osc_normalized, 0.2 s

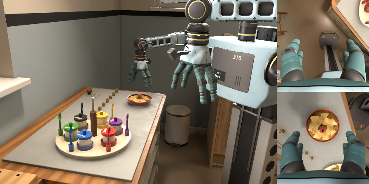R 213 -552 142, 0 0 -100, -34 94 0, 112, tips 19 -66 131, 19 66 131, -19 66 131, -19 -66 131. L 411 139 335, 0 0 -100, 0 -100 0, 112, tips 19 66 131, 19 -66 131, -19 -66 131, -19 66 131. Base. Camera 864 659 561, -44 -83 -33, -89 46 2

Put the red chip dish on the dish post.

[-0.004, -0.004, -0.154, 0.000, -0.002, 0.050, -1.00, 0.000, 0.000, 0.000, 0.000, 0.000, 0.000, 0.000, 0.000, 0.000, 0.000, 0.000, 0.000, 0.000, 0.000, 0.000, 0.000, 0.000, 0.000, -1.00, 0.000, 0.000, 0.000, 0.000, 0.000, 0.000, 0.000, 0.000, 0.000, 0.000, 0.000, 0.000, 0.000, 0.000, 0.000]
